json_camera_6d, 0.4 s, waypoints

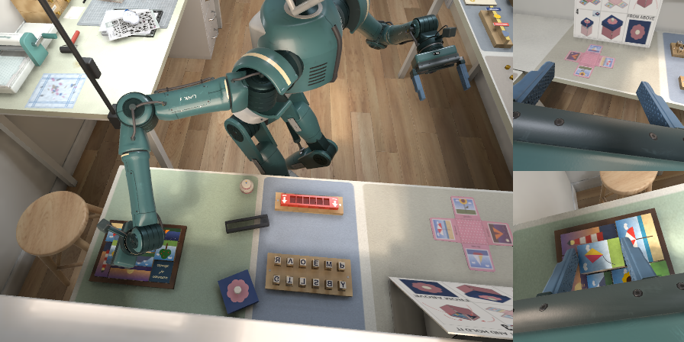R -398 220 854, -68 30 67, 9 -87 49, 58. L 543 -233 879, 18 97 -17, -96 21 16, 110. Base. Camera 907, -2 -51 -86
{"right": {"position": [-0.398, 0.220, 0.854], "rotation": [-0.728, -0.393, -0.562, 0.093, -0.868, 0.487], "gripper": 0.058}, "left": {"position": [0.543, -0.233, 0.879], "rotation": [-0.192, -0.139, -0.971, -0.964, 0.211, 0.161], "gripper": 0.110}, "base": [0.000, 0.000, 0.000]}

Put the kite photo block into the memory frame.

{"right": {"position": [-0.398, 0.232, 0.874], "rotation": [-0.727, -0.393, -0.563, 0.093, -0.869, 0.486], "gripper": 0.051}, "left": {"position": [0.543, -0.233, 0.879], "rotation": [-0.192, -0.139, -0.972, -0.964, 0.211, 0.161], "gripper": 0.110}, "base": [0.000, 0.000, 0.000]}
